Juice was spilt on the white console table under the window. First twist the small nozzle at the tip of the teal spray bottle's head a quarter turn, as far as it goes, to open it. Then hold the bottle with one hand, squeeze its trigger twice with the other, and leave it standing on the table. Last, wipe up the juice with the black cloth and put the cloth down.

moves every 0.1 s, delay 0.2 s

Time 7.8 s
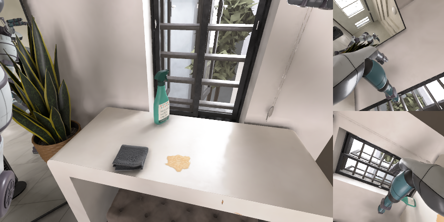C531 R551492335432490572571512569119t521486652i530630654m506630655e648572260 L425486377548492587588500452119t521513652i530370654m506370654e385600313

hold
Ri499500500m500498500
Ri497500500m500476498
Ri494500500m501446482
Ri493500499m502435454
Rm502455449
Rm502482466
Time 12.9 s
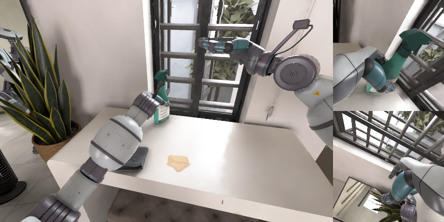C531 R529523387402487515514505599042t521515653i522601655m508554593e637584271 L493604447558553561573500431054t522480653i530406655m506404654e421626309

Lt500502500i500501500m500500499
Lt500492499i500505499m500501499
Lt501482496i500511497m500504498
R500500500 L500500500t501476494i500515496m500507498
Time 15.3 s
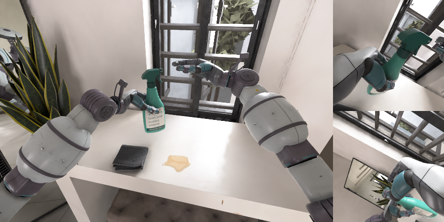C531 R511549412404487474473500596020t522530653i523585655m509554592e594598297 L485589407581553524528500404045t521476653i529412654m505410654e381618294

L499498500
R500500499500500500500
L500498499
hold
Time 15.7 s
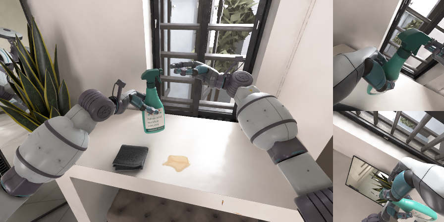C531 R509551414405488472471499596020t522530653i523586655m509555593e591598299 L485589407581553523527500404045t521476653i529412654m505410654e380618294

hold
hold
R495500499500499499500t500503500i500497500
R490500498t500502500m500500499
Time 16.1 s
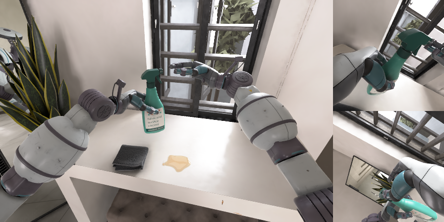C531 R509551414405488472471500596020t522530653i523586655m509555593e591598299 L485589407581553523527500404045t521476653i529412654m505410654e380618294

R485501498501499498500t500510498i501489497m500500497
R484502497501499498500t499501500i500499500m499500500
R483500496t500503499i501496499m500499500
R484500496500499499500t501508498i502491498m500500497
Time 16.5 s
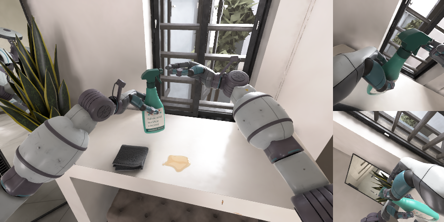C531 R504552413405490470470500595010t522536652i523579654m508554591e590597300 L485589407581553523527500404045t521476653i529412654m505410654e380618294

R487500496t500499501i500501501m500500501
R491500497t499495502i498507502
R495501498
Ri499503500
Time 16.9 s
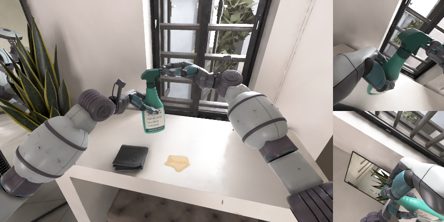C531 R498552411405491469469500595011t521536653i524580655m508554592e588598300 L485589407581553523527500404045t521476653i529412654m505410654e380618294

Rt500499500
R500499499
Rt500503500i500498500
Rt500506500i500496500
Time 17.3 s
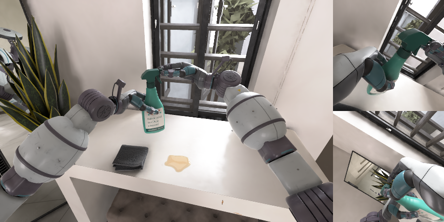C531 R497552411405491469469500595015t521533653i523583655m508554593e588598300 L485589407581553523527500404045t521476653i529412654m505410654e380618294

Ri500496500
Rt500505500i500495500
Rt500505500i500495500
Rt500499500i501495500
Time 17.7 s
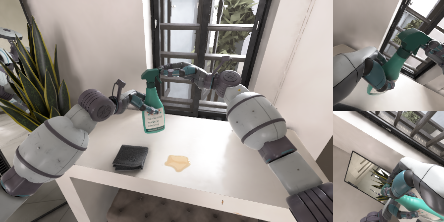C531 R497552411405491469469500595007t521539653i523578655m508554593e588598300 L485589407581553523527500404045t521476653i529412654m505410654e380618294

Rt500501500i500499500
Rt500505499i500497499m500500499
Rt501510497i501494498m500500496
Rt501511497i501491497
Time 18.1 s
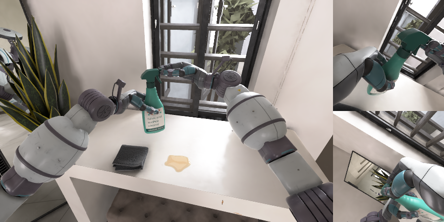C531 R497552411405491469469500595005t521540654i524575655m508554593e588598300 L485589407581553523527500404045t522476653i529412654m505410654e380618294

Rm500500496 Lt501475495
Rm500500496
Rm500500496
Rm500500496
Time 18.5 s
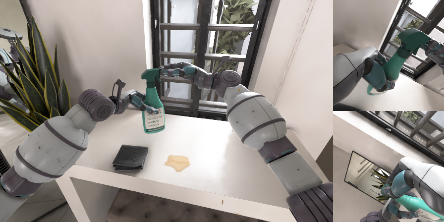C531 R497552411405491469469500595003t521541653i524575655m508554587e588598300 L485589407581553523527500404045t522476653i529412654m505410654e380618294

hold
R500500500499500500500m500500496
R500500500493501498500
R501499499486501495500m500500496
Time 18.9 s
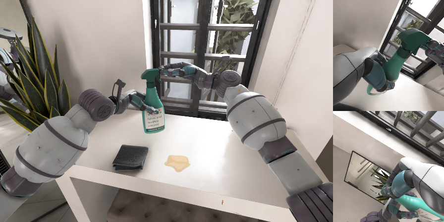C531 R497552411405491469469501595003t521541653i524574655m508555583e588598300 L485589407581553523527500404045t522476653i529412654m505410654e380618294

R502499499482501494500
R501499499482501494500m500501498
R500500499482501493500
R500500499482500493500
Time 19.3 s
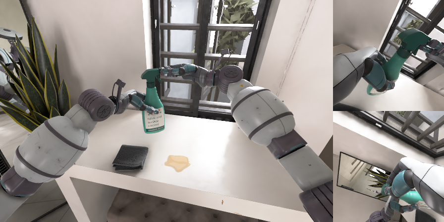C531 R498552411404491473471526592003t520541653i524574655m508555579e596591300 L485589407582553523527500404045t522476653i529412654m505410654e380618294

R501499499482500494500
R501499499482501494500
R501499499482501493500
R501499499482500493500
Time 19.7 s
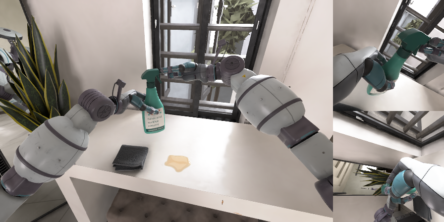C531 R498552411403492476475553581003t520541653i524574655m508556579e601580302 L485589407582553523527500404045t521476653i529412654m505410654e380618294

R500499499482500493500
R500499499482501493500t503510498
R500498499483501494500
R500498499483500494500 Lt500475495i501516497
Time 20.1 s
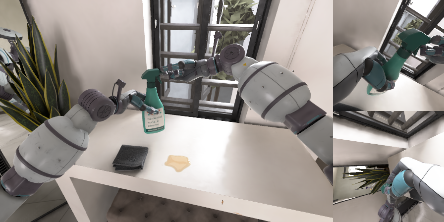C531 R498552411403494478482575563003t520541653i524574655m508556579e602570304 L485589407581553523527500404045t521476653i529412654m505410654e380618294

R500499499482500493500
R500499500482500493500
R500499499482500494500
R499498499482500494500
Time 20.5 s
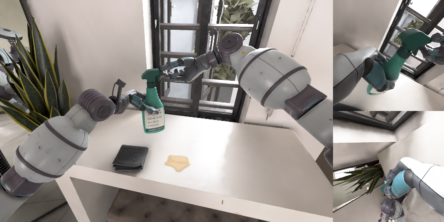C531 R498552410402497480489591541003t520542653i524575655m508556579e599560308 L485589407581553523527500404045t521476653i530412655m505410655e380618294

R499498499482500493500
R500499500482500493500
R500499500483500494500
R499499500482500494500
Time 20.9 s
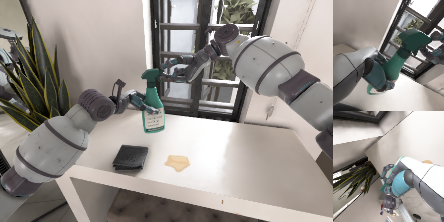C531 R498552410402501481498599514003t521542653i524575655m508556579e592552312 L485589407581553523527500404045t521476653i530412655m505410655e380618294

R499499499482500493500
R499498499484500494500
R499499500490500496500t504509497
hold
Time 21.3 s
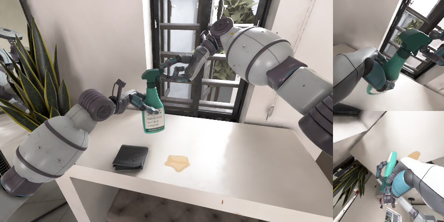C531 R498552410402505481507599488003t520542653i524575655m508556579e582544315 L485589407581553523527500404045t521476653i530412655m505410655e381618294

R500500499
hold
Rt504507498i501494498 Lt502475494i499516496m501509497
Rt501502500i500498500
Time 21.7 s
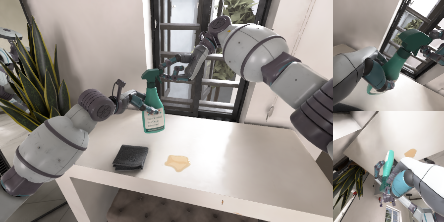C531 R498552410402506481508599485003t520542653i524575655m508556579e580543316 L485589407582553523527500404045t521476653i530412655m505410655e380618294

R501500500t500499500i500501500
hold
R502499501i500501500
R506499502t501499500i500501500
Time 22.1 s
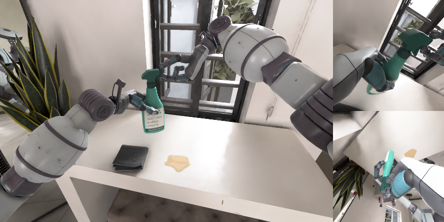C531 R498552410402506481509599485005t519540653i524577655m508556579e580543316 L485589407581553523527500404045t521476653i530412655m506410654e380618294

R510499502t500497500i499503500
R514498502502501498500t501493500i499506499m500499503
R514498501505502496500t501490500i499509499m500500505
R507496497509503492500t501488500i499511500m500497506
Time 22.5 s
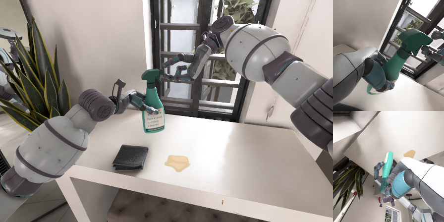C531 R502552411402507481510599486010t520537653i523580655m508555579e581542315 L485589407581553523527500404045t520476653i530412655m506410654e381618293

R499496492512504489500t501488500i499511500m500499508e530490490
R494495490513505488500t501489500i499511500m500500508
R494496490513505488500t500489500i499511500m500501506
R494496491513505488500t500489500i500510500m500501504 Lt504475494
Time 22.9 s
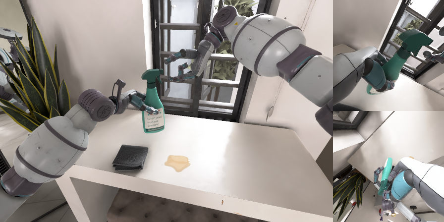C531 R503551409403523489523597501031t521523653i522594654m508554589e593539312 L485589407582553523527500404045t520476653i530412655m506410654e380618294

R495497491513505487500t500490500i500508500
R494498490513505488500
R493497490513505488500
R494498491513505488500
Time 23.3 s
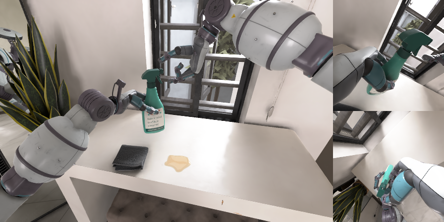C531 R500551406409541503541589517049t521511653i521605654m508555593e601533307 L485589407582553523527500404045t521476653i530412655m506410654e380618293

R494498491513505488500
R494499491513506488500
R493499492513505488500
R493499492513505487500
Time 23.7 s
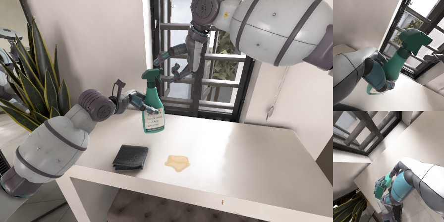C531 R498551403419555520558575530050t521510653i521606654m508555593e605525304 L485589407582553523527500404045t521476653i530412655m506410654e380618294

R493500492513505487500
R493500492513505488500
R493501492513505488500
R493501493513505488500
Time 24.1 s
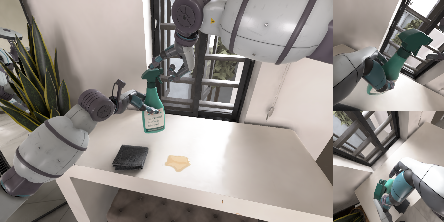C531 R496551400432563537573556539050t521510653i521606654m508555593e604518303 L485589407582553523527500404045t521476653i530412655m506410654e380618294

R493502493513505488500e487481501
R494503493513505488500
R493502493513505487500
R493503494513506487500
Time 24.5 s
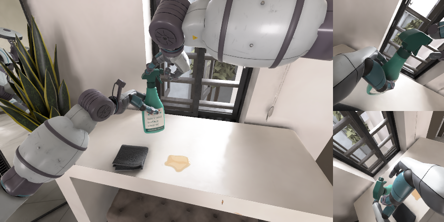C531 R494552398447565554584534542050t521510653i521606654m508555593e599510303 L485589407582553523527500404045t521476653i530412655m506410654e380618294

R493503495513506488500
R493504495513505488500
R494504495513505488500
R494505494513506488500
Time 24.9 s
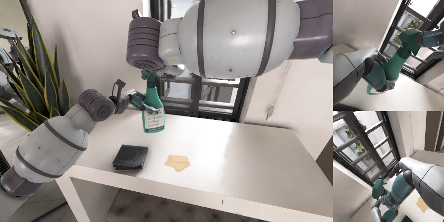C531 R492553396463561570591509540050t521510653i521606654m508555593e590505306 L485589407581553523527500404045t521476653i530412655m506410654e380618294

R494506495513506488500
R494505497511504490500
R496504498508503492500
R499502498505502496500
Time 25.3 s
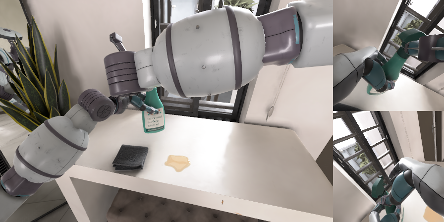C531 R490555395478552583593487533050t521510653i521606654m508555593e579503308 L485589407581553523527500404045t521476653i530412655m506410654e381618294

R500500499
hold
hold
R499503503500501500500t500503500i500497500
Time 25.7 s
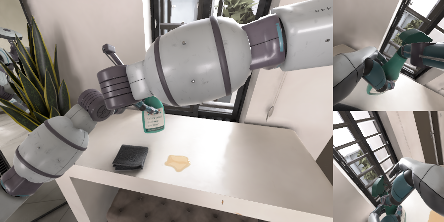C531 R490555395482548586593482530050t521510653i521606654m508555593e576503309 L485589407581553523527500404045t521476653i530412655m506410654e380618294

R498506507t500505500i500496500m500500499
R497510512500501501500t500503500i500498500m500499500
R497511514500502501500m500499500
R497510515m500500501
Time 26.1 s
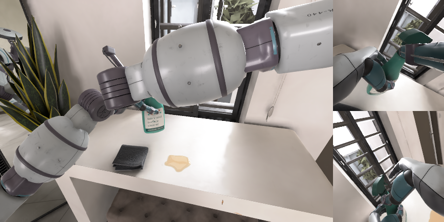C531 R489558398482548586594482529045t521513653i521603654m508554593e574505311 L485589407581553523527500404045t521476653i530412655m506410654e380618294

R496508514
R497506511
R499504508
R500502504
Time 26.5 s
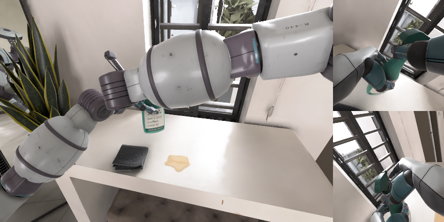C531 R488562404484549586594483528045t521513653i521603654m508554593e571508312 L485589407581553523527500404045t521476653i530412655m506410654e381618294

hold
hold
hold
hold
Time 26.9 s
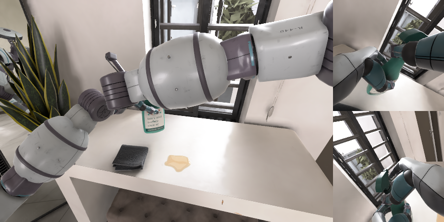C531 R488562405483548586594483528045t521513653i521603654m508554593e570509313 L485589407581553523527500404045t521476653i530412655m506410654e380618294

Rt500504500i500496500
Rt500507500i500492500
Rt500510500i500490500 Lt504475495
Rt500511500i501490500
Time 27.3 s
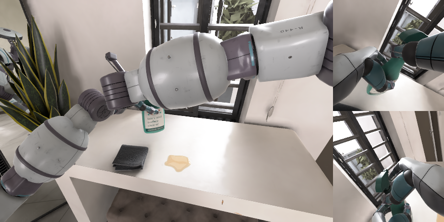C531 R488562405483548586594483528040t521517653i521599654m508554593e570509313 L485589407581553523527500404045t521476653i530412655m506410654e380618294

Rt500499500i500499500m500500499
Rt500507499i501491499m500500497
Rt501517497i502482497m500499496
Rt502524496i503476496m500500496
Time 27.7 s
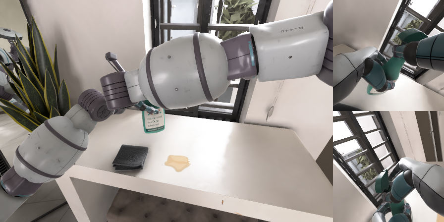C531 R488562405483548586594483528035t521520653i522595655m509554592e570509313 L485589407582553523527500404045t521476653i530412655m506410654e380618294

Ri503478496m500500496
Rt501525495i504477495m500500496
Rt500525495i503478495m500500496
Rm500500496
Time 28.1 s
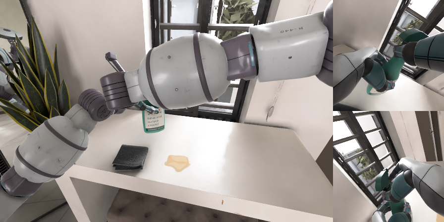C531 R487563405483549586594483528025t523526653i522587654m509554587e570509313 L485589407582553523527500404045t522476653i530412655m506410654e380618294

Rm500500496
Rt500512498i502489498m500500499
Rt500499500i500499500m500500503
Ri500500499m500500503
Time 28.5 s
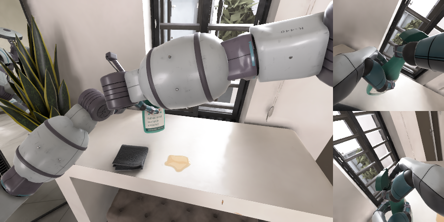C531 R487563405483549586594484529024t523526653i522588654m509554582e571509313 L485589407582553523527500404045t522476653i530412655m506410654e380618294

Rt500502499i500498499
Rt501504499
Rt501504500i500496500
Rt502501500i500499500
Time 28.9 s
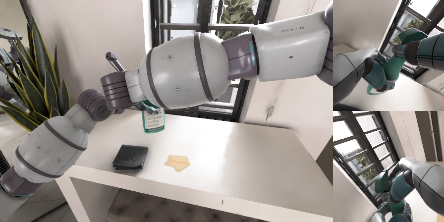C531 R488562405483548586594483528034t522520653i522594655m509554585e571509313 L485589407582553523527500404045t522476653i530412655m506410654e380618294

Rt501498500i500503500m500500504
Rt501497500i500504500m500500506
Rt500497500m500500506
Rt499499500
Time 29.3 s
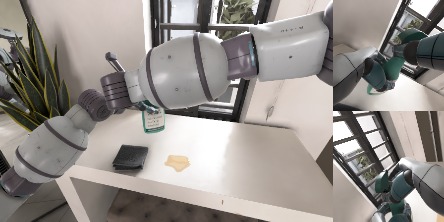C531 R488562405483548586594482528038t523518653i522597655m509554589e570509313 L485589407582553523527500404045t522476653i530412655m506410654e380618294

hold
Rt499501500m500500501
hold
hold
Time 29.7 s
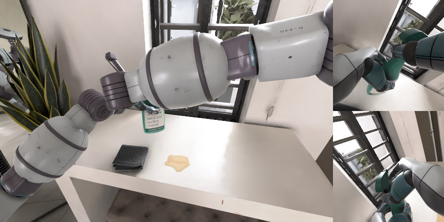C531 R488562405483548586594483528039t522517653i521599655m509554592e570509313 L485589407581553523527500404045t522476653i530412655m506410654e380618294

Rt500504500i500496500
Rt500507500i500493500
Rt500510500i501490500
Rt500503500i500496500
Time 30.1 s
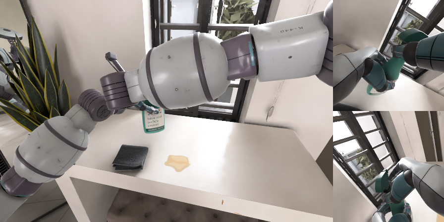C531 R488562405483548586594483528035t521520653i521596655m509554593e570509313 L485589407581553523527500404045t522476653i530412655m506410654e380618294

Rt501512498i502487498m500500497
Rt502521496i503478496m500499496
Rt502524495i503476495m500500496
Rt501526495i503476495m500500496
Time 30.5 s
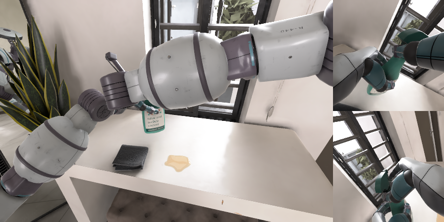C531 R488563405483548586594483528030t522523653i522592655m509554590e570509313 L485589407582553523527500404045t522476653i530412655m506410654e380618294

Rt500526495i503478495m500500496
Ri503479495m500500496
Rm500500496
Rt500512498i502489498m500500499
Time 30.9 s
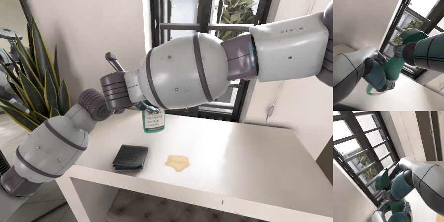C531 R487563405483549586594483528023t523527653i522588654m509554585e570509313 L485589407582553523527500404045t522476653i530412655m506410654e381618294

R501498499t500499500i500499500m500500502
Ri500500499m500500503
R501498498t500502499i500498499
Rt501504499
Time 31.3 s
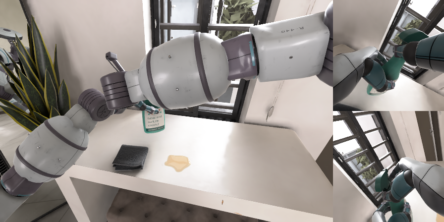C531 R488562405483548586594483528033t522521654i522594655m509554585e571509313 L485589407582553523527500404045t522476653i530412655m506410654e380618294

R500499498i501496500
R500497495t502501500i500499500
R501494490t501497500i500504500m500500504
R503490484t501492500i500508500m500500505
